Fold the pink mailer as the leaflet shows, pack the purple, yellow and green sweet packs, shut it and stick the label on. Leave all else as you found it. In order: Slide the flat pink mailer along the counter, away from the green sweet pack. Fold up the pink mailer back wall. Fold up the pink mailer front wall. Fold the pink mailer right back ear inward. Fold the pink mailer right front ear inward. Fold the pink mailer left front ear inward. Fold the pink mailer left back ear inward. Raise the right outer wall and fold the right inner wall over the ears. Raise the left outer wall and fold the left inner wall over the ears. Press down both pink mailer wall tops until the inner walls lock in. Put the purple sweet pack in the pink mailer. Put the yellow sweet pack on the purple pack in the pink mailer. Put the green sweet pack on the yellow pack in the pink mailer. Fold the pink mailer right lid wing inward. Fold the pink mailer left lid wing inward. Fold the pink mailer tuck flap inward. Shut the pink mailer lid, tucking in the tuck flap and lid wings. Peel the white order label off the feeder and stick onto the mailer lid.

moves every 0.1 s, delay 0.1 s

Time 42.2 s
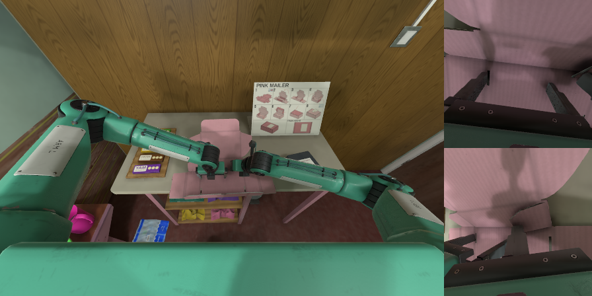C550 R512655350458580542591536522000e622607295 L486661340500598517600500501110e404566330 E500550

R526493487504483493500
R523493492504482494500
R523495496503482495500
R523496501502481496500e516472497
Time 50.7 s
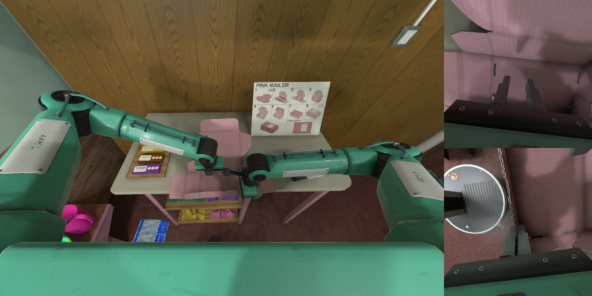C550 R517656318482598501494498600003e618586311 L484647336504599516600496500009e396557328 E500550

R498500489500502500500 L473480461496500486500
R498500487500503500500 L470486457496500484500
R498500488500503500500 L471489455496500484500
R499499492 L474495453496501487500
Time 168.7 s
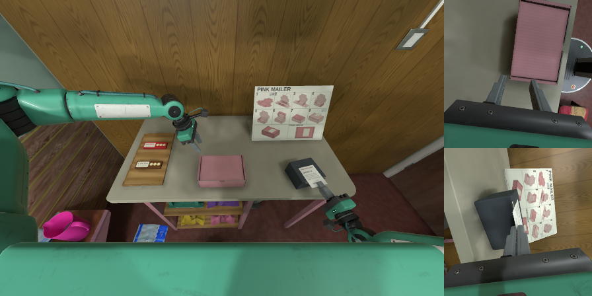C550 R601644324476508597498400508000e659564240 L473625357531595499498499400044e376546317 E500550

hold
R500489496
R498478494
R484475496499502500500
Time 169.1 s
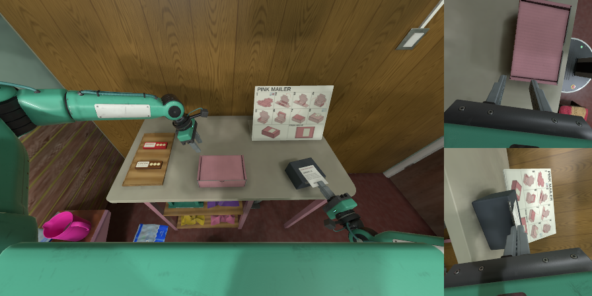C550 R601640323476508597498400508000e660561238 L473625357531595499498499400044e376546316 E500550

R467481502499503500500
R453489508500504500500
R449496511500505500500
R447500511500506500500
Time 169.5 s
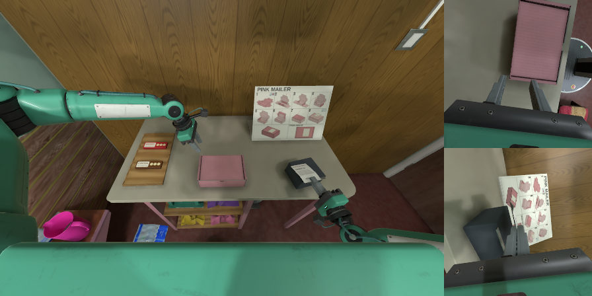C550 R584635326482509598499400509000e659569245 L473625357531595499498499400044e376546317 E500550

R446500510499506500500e483548544
R445500510499506499500
R446499511500505499500
R446500510500505500500
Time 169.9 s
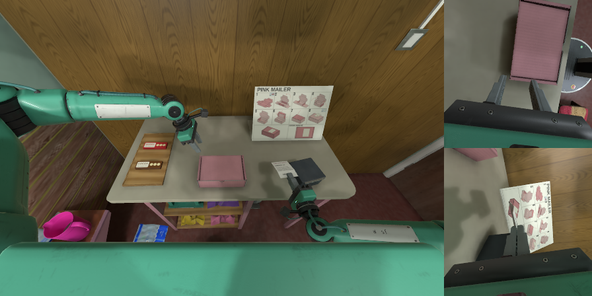C550 R562635331490510599499400510000e650590262 L473625357531595499498499400044e376547317 E500550

R446500510500505500500e460550543
R446500509499505500500e455547542
R446499507499504500500e452543538
R445499505e450539531
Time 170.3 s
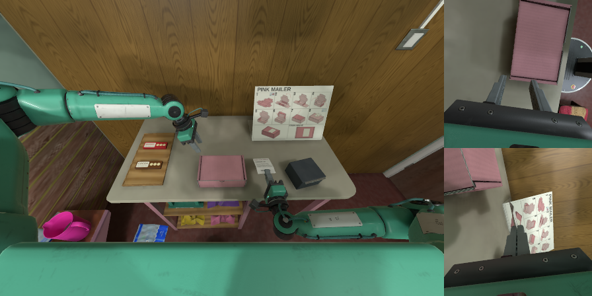C550 R543635335497510599500401510000e637605275 L473625356531595499498499400044e376546316 E500550

R445499503500501500500e448535528
R446500502e447531524
R445500502499500500500e446528522
R444500501e445524519
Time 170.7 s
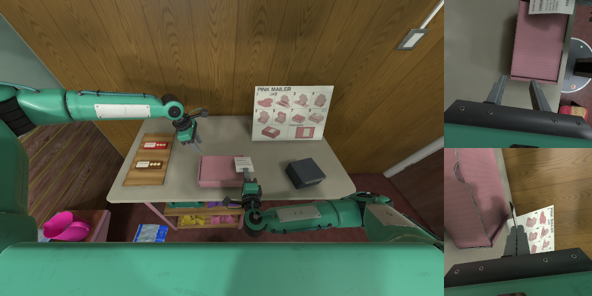C550 R521636337499511599500401511000e616621287 L473625356531595499498499400044e376546316 E500550

R448500501e448519515
R468499500
R488499499
hold
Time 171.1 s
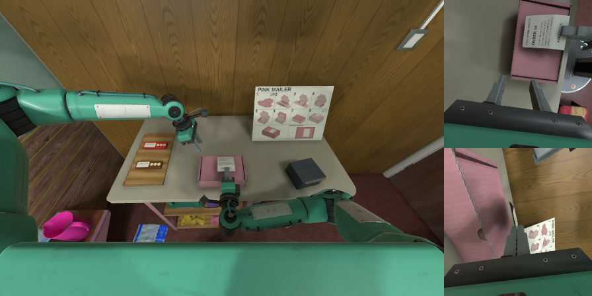C550 R504636337499512599500401512000e596629293 L474625356532595499498499400044e377546316 E500550

hold
hold
hold
R502499500
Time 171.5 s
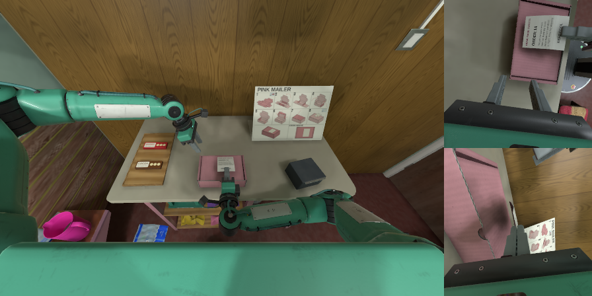C550 R504636337499512599500401512000e596629293 L473625356531595499498499400044e377546316 E500550

hold
hold
hold
hold
R502507499497500500500 L519507497500499506460
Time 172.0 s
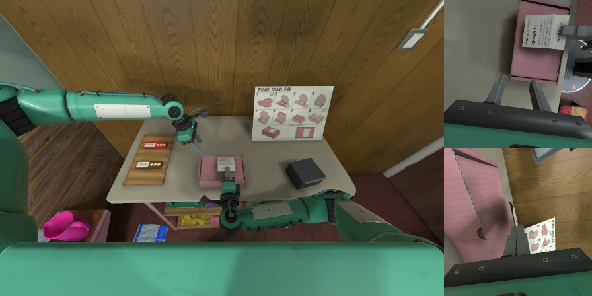C550 R504636337499512599500401512000e596629293 L473625356531595499498499400044e377546316 E500550

R503515498494500500500 L538515494500499512460
R504517498490500500500 L550518493500499514466e565494535
R504513497488500500500 L549518493500498514500e567494530
R501506497491500500500 L545518493501498514500
